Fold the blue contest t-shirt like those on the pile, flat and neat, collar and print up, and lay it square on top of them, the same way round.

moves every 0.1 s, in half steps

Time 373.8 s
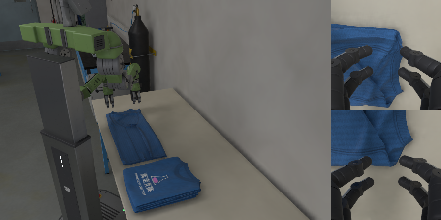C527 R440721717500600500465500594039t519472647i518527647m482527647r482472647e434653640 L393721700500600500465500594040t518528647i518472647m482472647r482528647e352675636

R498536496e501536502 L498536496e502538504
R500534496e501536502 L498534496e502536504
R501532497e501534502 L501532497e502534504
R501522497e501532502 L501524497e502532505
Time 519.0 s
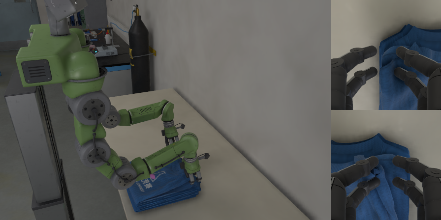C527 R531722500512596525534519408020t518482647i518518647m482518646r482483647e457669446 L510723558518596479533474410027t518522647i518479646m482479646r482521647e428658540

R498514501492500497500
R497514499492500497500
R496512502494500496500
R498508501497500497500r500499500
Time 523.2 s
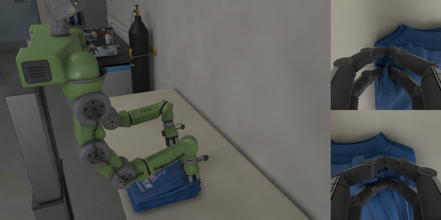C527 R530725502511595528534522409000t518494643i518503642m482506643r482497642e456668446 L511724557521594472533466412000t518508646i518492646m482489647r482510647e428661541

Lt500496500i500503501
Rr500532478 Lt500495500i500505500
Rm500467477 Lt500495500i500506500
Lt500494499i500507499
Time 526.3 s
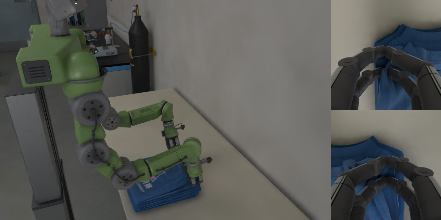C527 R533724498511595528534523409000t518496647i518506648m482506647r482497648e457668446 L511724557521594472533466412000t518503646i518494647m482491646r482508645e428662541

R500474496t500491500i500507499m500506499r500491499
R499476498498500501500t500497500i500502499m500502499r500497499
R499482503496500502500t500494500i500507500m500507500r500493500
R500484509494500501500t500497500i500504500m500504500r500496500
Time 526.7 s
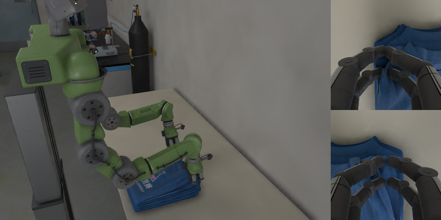C527 R534719498511596527534522409003t518490647i518509646m482509646r482491647e458667446 L511724557521594472532466412000t518503646i518494647m482491646r482508645e428662541

R499486512492500501500t500492500i500509500m500509500r500491500
R499488512492500501500t500497500i500504500m500503500r500496500
R498488510492498501500t500493500i500508500m500507500r500492500
R498486510492498501500t500497500i500504500m500503500r500496500
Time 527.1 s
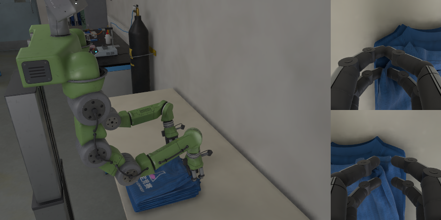C527 R534717500509597521534516408016t518484647i518516647m482516646r482484647e461666449 L511724557521594472533466412000t518503646i518494647m482491646r482508645e428662541

R499486512492500501500t500492500i500508500m500508500r500492500
R497490508494500501500
hold
hold
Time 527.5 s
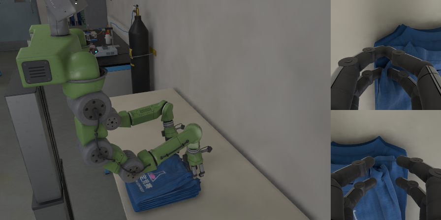C527 R533715502509598516534512407031t518476647i518523647m482523646r482477647e463664451 L511724557521594472532466412000t518503646i518494647m482491646r482508645e428662541

Rm500501500
hold
R495502498501500497500t500502500i500498500m500499500r500502500
R487512495504502494500t500506498i500492498m500492498r500508498
R479520492507502490500t500504500i500496500m500496500r500504500
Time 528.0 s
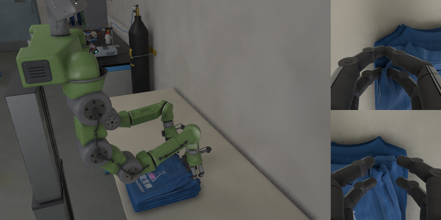C527 R533716502511598518534513407028t518478646i518522646m482522646r482478646e461665450 L511724557521594471533466412000t518503646i518494647m482491646r482508645e428662541

R474524492508502490500t500506499i500492498m500492498r500508498
R479522492508502490500t500499501i500501501m500501501r500499501
R489518494t500499501m500501501
R495518498
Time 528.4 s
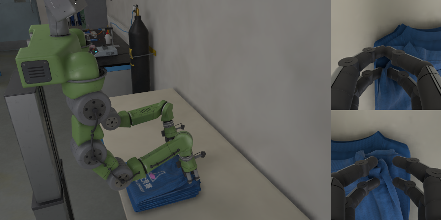C527 R529721500518596522534515407022t518481647i518518646m482519646r482482646e453669445 L511724557521594472532466412000t518503646i518494647m482491646r482508645e428662541

R500518500
R500516500
R497516499
R497514499
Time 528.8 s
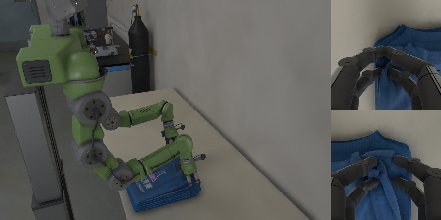C527 R529724501517596522534515407024t518480647i518520647m482519647r482480647e453669445 L511724557521594471533466412000t518503646i518494647m482491646r482508645e428662541

hold
hold
hold
Rt500502500i500498500m500499500r500501500
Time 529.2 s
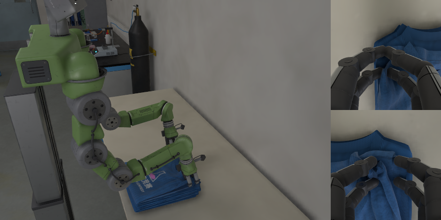C527 R529725501518596522534516407024t518480647i518520647m482519647r482480646e453669445 L511724557521594472532466412000t518503646i518494647m482491646r482508645e428662541

Rt500505498i500494498m500494498r500506498
R497504497t500513495i500483494m500483494r500517494
R498504496501500502500t500520491i500473487m500472487r500528487
Rt500525487i500466480m500465479r500535480
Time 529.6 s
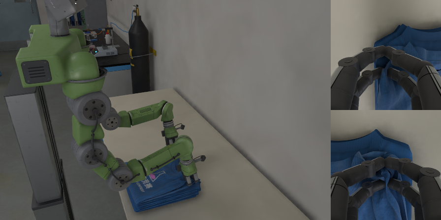C527 R529725500517596523534516407000t518493642i518504641m482508643r482492642e453669445 L511724557521594472532466412000t518503646i518494647m482491646r482508645e428662541

R499500498502500499500t500519490i500474484m500470481
R499500498502500499500t500517491i500477487m500471483r500528484
R499502498503500501500t500519490i500475485m500469481r500530482
R499502498503500501500t500521488i500473482m500467479r500532480
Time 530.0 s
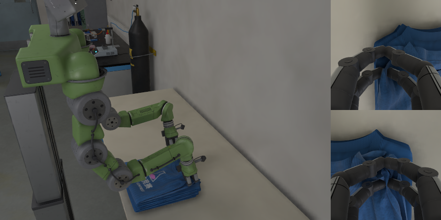C527 R529726500516596524534518408000t518494643i518503641m482508643r482492643e453669445 L511724557521594472532466412000t518503646i518494647m482491646r482508645e428662541

R499502498503500501500i500472481m500466477r500533479
R499502498504500500500t500522487
R499502498504500500500m500465477
Ri500471480r500534478
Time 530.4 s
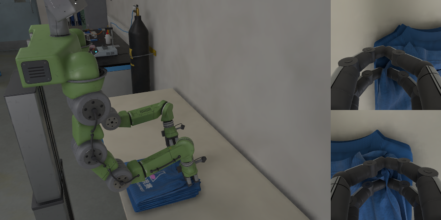C527 R529726500516595527534520408000t518494643i518504641m482508643r482492643e453669444 L511724557521594472532466412000t518503646i518494647m482491646r482508645e428662541

hold
R497502499t500522486
Rm500465476
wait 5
R498496496 L500498500e503506501
R500490496e500502500 L502498499e504514500
R503490492e504494500 L504498498e505510502
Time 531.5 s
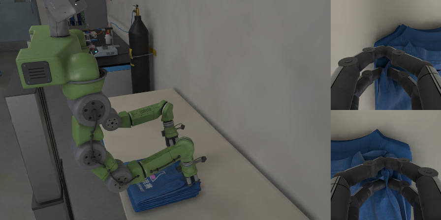C527 R529725500516595527534520408000t518494643i518504641m482508644r482492643e452670444 L511724557521594472533466412000t518503646i518494647m482491646r482508645e429663541

R507492490e505492502 L504496498e505500502
R507496490e507496501 L503498497e505498502
R507498490e507500501 L504496498e505500502
R507496490e507500501 L504496498
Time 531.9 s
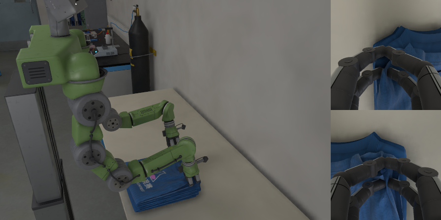C527 R531724498516595527534520408000t518494643i518504641m482508644r482492643e453669444 L512724556521594472533466412000t518503646i518494647m482491646r482508645e429663541

R507496490e507498501
R507496490500500500500e507498501 L502498499
R507496490e507498501 L504498498
R507496490e507498501 L504498498
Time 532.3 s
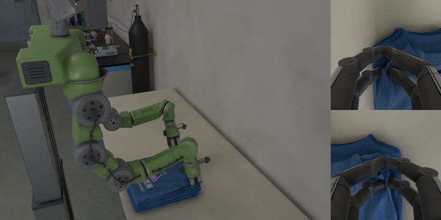C527 R532723496515595527534521408000t518494643i518504641m482508644r482492643e454669444 L513723556521594472533466412000t518503646i518494647m482491646r482508645e430663541

R507496492e507498501 L502498499
R507498492e507500501 L502496499
R507498490e507500501 L504496498
Re504500500
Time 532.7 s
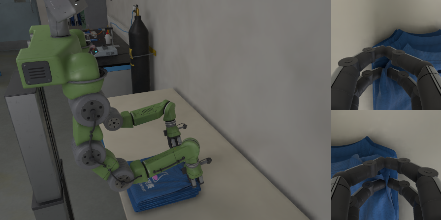C527 R534723494515595527534521408000t518494643i518504641m482508644r482492643e455669444 L514723556521594471533466412000t518503646i518494647m482491646r482508645e431663541

hold
hold
R499498498
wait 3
R502500499 L501500497
R504500498 L504500498
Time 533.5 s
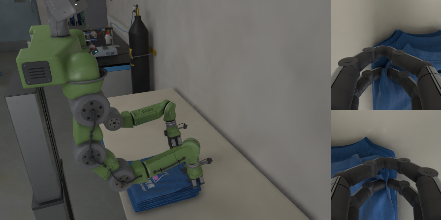C527 R535723494515595527534520408000t518494643i518504641m482508644r482492643e455669444 L515723556521594472532466412000t518503646i518494647m482491646r482508645e431663541

R505502496 L504500498
R505502496 L503500497
R505502496 L503500497
R503504497 L504502498
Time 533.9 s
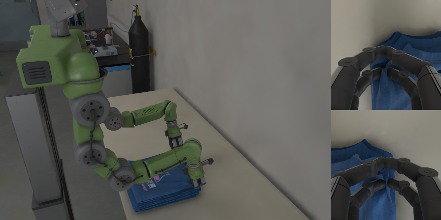C527 R536723494515595527534520408000t518494643i518504641m482508644r482492643e456668444 L516723556521594471533466412000t518503646i518494647m482491646r482508645e432663542

R501506497 L502504499
R499508498t500520488i500473483m500468479r500532480 L499506498503500501500t500471480m500539472r500462473
R500506496495500498500t500516491i500478487m500472484r500527485 L498504501513500505500t500479487i500534477m500531481r500470482
R502500495489500496500t500515492i500480489m500474486r500525487 L497500503523500507500t500493495i500515491m500515493r500486494
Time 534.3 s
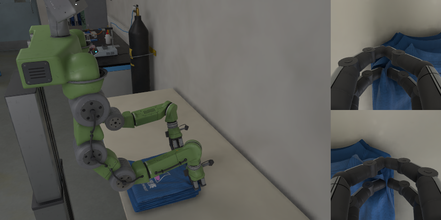C527 R536725493516595525534519408000t518494643i518504642m482508644r482492643e456669445 L516725556519595475533470410000t518503646i518494648m482491646r482508645e433663541

R502498495489500494500t500510496i500486494m500481491r500518492 L497498503523500507500t500509500i500493498m500497500r500505501
R500500496491500495500t500499500i500501501m500496498r500504499 L495498502518500505500t500505500i500497499m500500501r500501501
R501500493494500496500t500490503i500512504m500508502r500492502 L495498504512500503500t500508500i500491500m500495500r500507501
R501498493495500498500t500492502i500511503r500493502 L497500503511500504500t500504501i500495501m500496501
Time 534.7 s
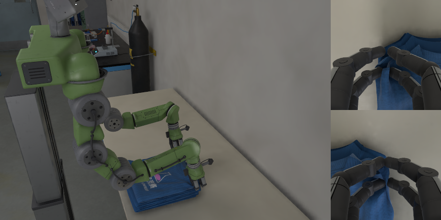C527 R537725492519596519534512407000t518491645i518506644m482509645r482490645e456668445 L515724557515598489534484407004t518510646i518490646m482489646r482512647e433662539

R499498494495500498500t500489502i500514503m500514502r500487502 L498500505508500503500t500509500i500491500m500492500r500510500
R500500496m500509501r500488502 L497500503505500502500t500508500i500492500m500492500r500508500
R501500497m500505500r500490501 L496500502r500505500
R499498498r500493501
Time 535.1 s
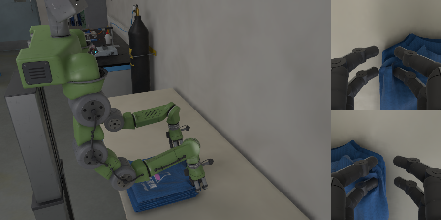C527 R538725491520597517534509407023t518480647i518519646m482521647r482478647e456668445 L515725558514599493534489407023t518520646i518481646m482481646r482521647e433662538

hold
Rr500498500
hold
Rr500501500
hold
R499498498r500502500 L499498503
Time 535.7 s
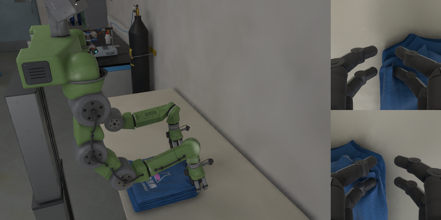C527 R537725491520597517534509407024t518480647i518520646m482520646r482476647e456668445 L515725558514599493534489407025t518520646i518480646m482479646r482521647e433662539

R503498492r500502500 L496498506
R505498487r500502500 L495498509
R505496487r500502500 L494496511
R505496487r500502500 L496496511
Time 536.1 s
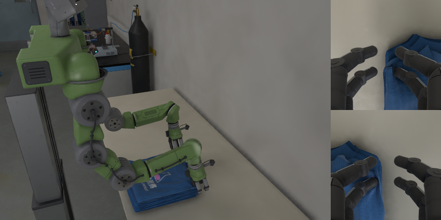C527 R539724488520597517534509407024t518480647i518520646m482520646r482478647e457668445 L515724561514599493534488407025t518520646i518480646m482479646r482521647e433662539

R506496489 L496496511
R504492489 L494492511
R504482489 L496484511
R502476490 L495476509
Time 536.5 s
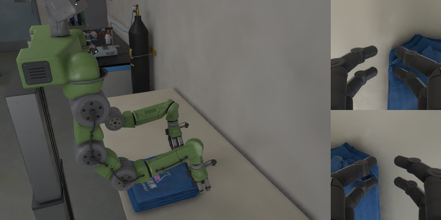C527 R540723486520597517534509407024t518480647i518520646m482520646r482479647e457668445 L514723563514599493534488407025t518520646i518480646m482479646r482521647e433662540

R502474490 L497472508
R500474496498500501500t500495500i500505500m500505500r500495500 L499472503503500501500t500506500i500494500m500495500r500505500
R500468509495500504500t500493500i500507500m500506500r500494500 L503468492503500503500i500493500m500494500r500506500
R497466519494500505500t500496500i500504500m500504500r500496500 L506464484502500504500i500495500m500495500r500504500
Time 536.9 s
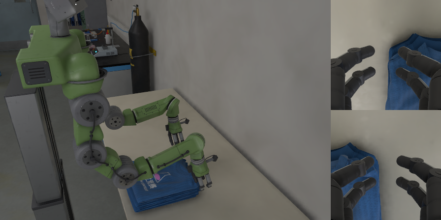C527 R540716487518597515534508406034t518475647i518525647m482525646r482475647e459666445 L514716563513599494534490407035t518526646i518475646m482475646r482525647e434660540

R496464521494500507500t500493500i500507500m500507500r500493500 L507464481502500505500t500507500i500492500m500492500r500508500
R496464521494500507500t500497500i500504500m500504500r500496500 L507466481502500505500t500504500i500495500m500495500r500505500
R496464521494498507500t500492500i500509500m500509500r500491500 L509464481502500504500t500509500i500491500m500491500r500509500
R496464521494498507500t500497500i500503500m500503500r500497500 L507464481500500504500t500503500i500497500m500497500r500504500
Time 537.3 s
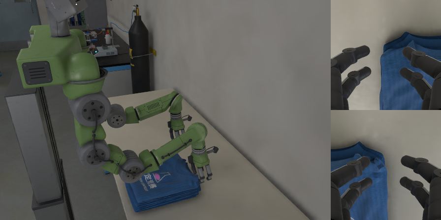C527 R540708491513599511535505406047t518468647i518531647m482531646r482469647e464663449 L516708559509599496535493407050t518533646i518467646m482467647r482532647e437657539

R496464521494500507500t500493500i500507500m500507500r500493500 L507464481501500506500t500507500i500493500m500493500r500508500
R496464521496500506500t500497500i500503500m500503500r500497500 L507464481502500505500t500503500i500496500m500496500r500504500
R496464520496500506500t500492500i500508500m500508500r500492500 L507464481502500504500t500508500i500491500m500491500r500508500
R496464520494500507500t500497500i500504500m500504500r500496500 L507464481502502504500t500503500i500496500m500496500r500503500
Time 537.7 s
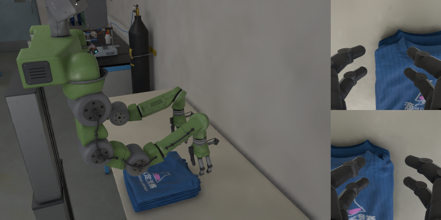C527 R539700496508599507534504406059t518462647i518537647m482537647r482463647e469659454 L518700555506600497535495406063t518539646i518461647m482461647r482539647e441653538

R498464521494500507500t500493500i500508500m500508500r500492500 L507464481502502505500t500508500i500492500m500492500r500508500
R496466521494500507500t500497500i500504500m500503500r500497500 L508464483502500505500t500503500i500497500m500497500r500504500
R496464521494500507500t500492500i500508500m500508500r500492500 L508464483502500504500t500508500i500492500m500492500r500508500
R497464519494500507500t500497500i500503500m500504500r500497500 L507466481502500504500t500503500i500497500m500497500r500503500
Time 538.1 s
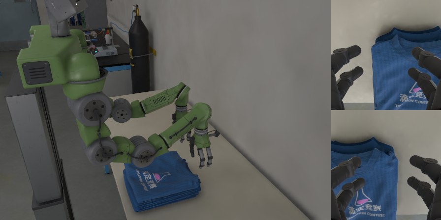C527 R539693501503600502534501406073t518455647i518544647m482544647r482456647e474652459 L520693551502600499534498406076t518546646i518454647m482454647r482546647e444649537

R496464520494498507500t500492500i500508500m500508500r500492500 L507464481502500505500t500508500i500492500m500492500r500508500
R496470515495498504500t500489500i500511500m500511500r500489500 L504470485t500511500i500489500m500489500r500511500
R497484508t500485500i500516500m500516500r500484500 L500484491501500502500t500516500i500484500m500484500r500516500
Rt500482500i500518500m500518500r500482500 L498496496t500518500i500482500m500482500r500518500
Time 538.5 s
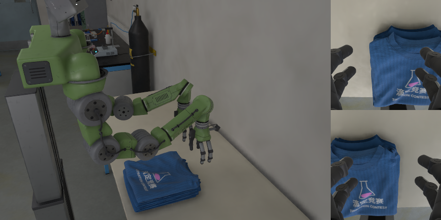C527 R539688504500600500535500406100t518442647i518557647m482558647r482443647e477647462 L521688549500600500535500406103t518560647i518441647m482441647r482559647e447645536

Ri500516500m500516500r500484499 Li500486499m500486499r500514499
Rt500490499 Lt500507500i500492500
Rt500495499 Lm500497500
Rr500498500 Li500499500
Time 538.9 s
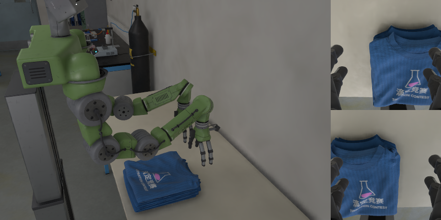C527 R539688503500600500535500406126t518429646i518571647m482571647r482430646e477647462 L521688549500600500535500406125t518570647i518430647m482430646r482570646e447645536

Rt500500501 Lr500501500
Rt500501500 B497500500
B487500500
B472500500
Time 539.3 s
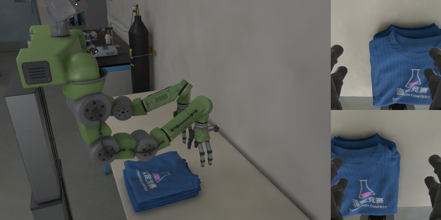C527 R537689503500600500535500406125t518430646i518571647m482571647r482429647e475647461 L519689548499600500535500406125t518571647i518430647m482430647r482571646e445645536

B458500500
B448500500
B443500500
B443500500
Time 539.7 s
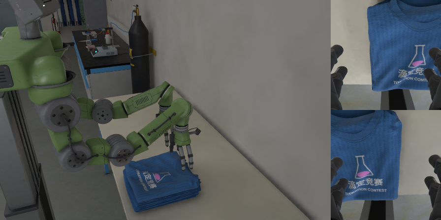C527 R512688494501600500535500406125t518430646i518571647m482571647r482429647e454647453 L495687539500600500535500406125t518571647i518430647m482430647r482571646e424645528

R504502500 B449501500
B459501500
B473500500
B488500500
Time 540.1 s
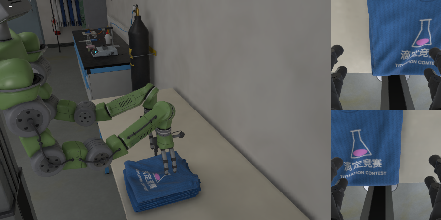C527 R497688488501600500535500406125t518430646i518571647m482571647r482429647e438647448 L480687534500600500535500406125t518571647i518430647m482430647r482571646e408645522

hold
hold
hold
hold
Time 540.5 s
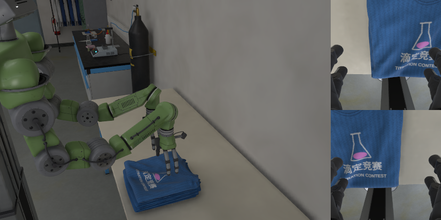C527 R500689489500600500535500406125t518430646i518571647m482571647r482429647e437647448 L483689535499600500535500406125t518571647i518430647m482430647r482571646e408645522

hold
hold
hold
hold
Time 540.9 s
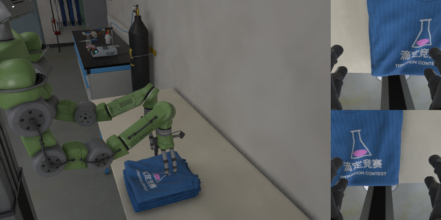C527 R498688489501600500535500406125t518430646i518571647m482571647r482429647e437647447 L481688534500600500535500406125t518571647i518430647m482430647r482571646e407645522

hold
R500502500r500501500 L500502500r500499500
R496500500t500501500i500498500m500498500r500502500 Lt500498500i500502500m500502500r500498500
R489500500501500497500t500504502i500495502m500495502r500506502 L492500497499500498500t500496501i500506502m500506502r500493502
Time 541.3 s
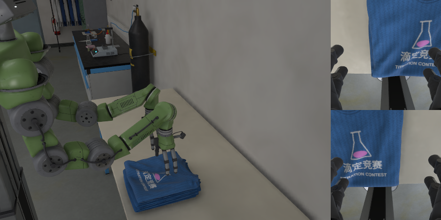C527 R499689489500600500535500406123t518430646i518569647m482569647r482431647e437647447 L481689534500600500535500406122t518569647i518431647m482431647r482569646e407645522

R487504499t500502501i500499500m500499500r500502500 L492504497t500498500i500502500m500501500r500498500
R487508501501500497500t500503501i500496501m500496501r500505501 L492508497497500499500t500497501i500505502m500505502r500494502
R488510503501500497500t500510502i500485503m500485503r500515503 L492510497496500500500t500489502i500517503m500517503r500482503
R486514504501500497500t500502499i500498499m500498499r500501499 L492512497496500500500t500497499i500502499m500502499r500497499
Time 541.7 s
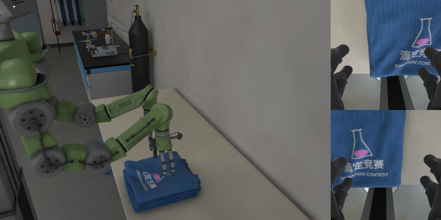C527 R496691490502600501535500406107t518438649i518560649m482561649r482440649e434650447 L480691534501600498535498406104t518562648i518442649m482441650r482557649e406646522

R482516504501500497500t500501498i500500498m500500498r500500498 L492514497497500497500t500499499i500499498m500500498r500501498
R480516505502500495500t500499498i500503497m500503497r500497497 L489516496497500497500t500501498i500496497m500495497r500503497
R477516504502500495500t500501500i500498500m500498500r500503500 L487518495495500498500t500496500i500501499m500503499r500498499
R476518504502500495500t500515502i500478502m500478502r500522502 L485518496495500498500t500495500i500503500m500503500r500496500
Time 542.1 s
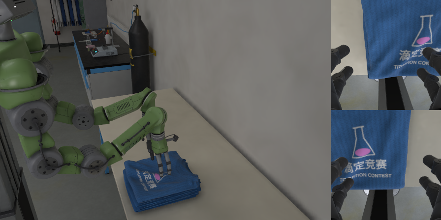C527 R492695491506600502535500406107t518438647i518561647m482561647r482440647e430654445 L478695533502600494535494406105t518560647i518440647m482440647r482559647e403649522

R474522505502500495500t500505500i500497500m500496500r500504500 L488518497495500498500t500492500i500506500m500506500r500495500
R476522506502500495500t500503499i500499499m500499499r500501499 L487522495495500498500t500490500i500510500m500510500r500495500
R475524507503500497500t500500499i500502498m500502498r500497498 L487524495494500496500t500491500i500511500m500510500r500493500
R475524507502500495500t500500499i500499499r500502499 L487522495494500496500t500494500i500511500m500510500r500490500
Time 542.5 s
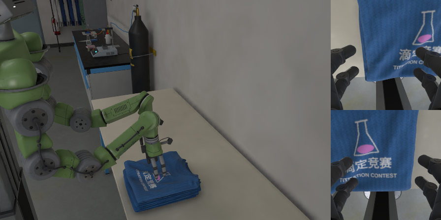C527 R487700493509600503535500406093t518445647i518554647m482554647r482447647e425658443 L476700532504599490534489407084t518550647i518450647m482450647r482552647e400653522

R472524506502500495500t500504500i500497500m500497500r500504500 L486522493493500499500t500495500i500505500m500505500r500493500
R472524506504500494500t500506500i500496500m500496500r500505500 L487524495493500499500t500495500i500504500m500508500r500490500
R472526506502500495500t500508500i500493500m500495500r500505500 L487524495494500496500t500494500i500507500
R473524508502500495500t500508500i500496500r500505500 L485522496494500496500t500493500i500512500m500510500r500489500
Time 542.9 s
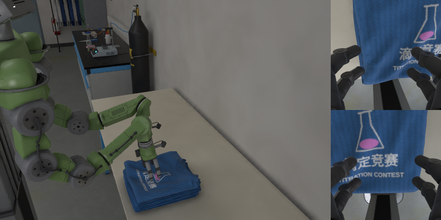C527 R482706495514599505535500406081t518452647i518549647m482549647r482452647e419662440 L473705531506599485534484407070t518543647i518457647m482458647r482542647e396656522

R474522505502500495500t500504500i500495500m500496500r500505500 L485522496495500498500t500493500i500512500m500511500r500494500
R475522507504500494500t500507500i500496500m500495500r500505500 L487522495495500498500t500491500i500510500m500511500r500490500
R476522506502500495500t500507500i500493500m500493500r500505500 L489520494495500498500t500488500m500506500
R476520506502500495500t500507500i500496500m500495500r500505500 L487520495495500498500t500489500i500505500m500506500r500495500
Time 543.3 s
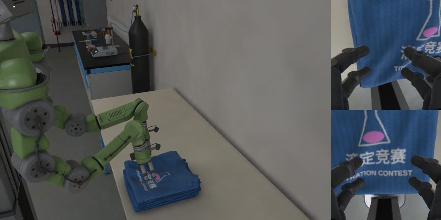C527 R477711496518598506535500406067t518460647i518543647m482543647r482458647e414665438 L470710530507598480534479408047t518531647i518468647m482468647r482532647e393659522

R477520504503500497500i500495500m500495500r500505500 L489518496495500498500t500494500i500506500m500506500r500495500
R479518503503500497500t500504500i500495500m500495500r500505500 L489516496495500498500t500494500i500506500m500506500r500495500
R482516504502500495500t500505500m500495500r500505500 L489516496495500498500t500494500i500506500m500506500r500495500
R484512503t500504500i500495500m500495500r500505500 L492514497t500494500i500506500m500506500r500495500
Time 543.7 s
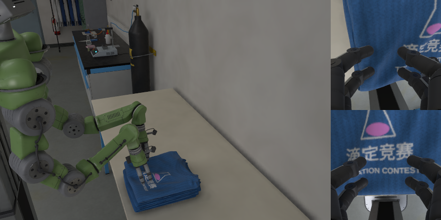C527 R473715497521597508535500406057t518465647i518538647m482538647r482463647e410667435 L469714529508597477534475409032t518523647i518475647m482475647r482527647e390661522

R486510502501500497500t500503500i500495500m500495500r500505500 L492510497497500499500t500495500i500506500m500506500r500495500
R490510502i500495500m500495500 L494508496497500499500i500505500r500495500
R492508501502500499500t500505499i500494499m500494499r500506499 L495508498m500503500r500495500
R494504501t500501500i500498500m500498500r500501500 L495504498499500498500t500498499i500503499m500504499r500498499
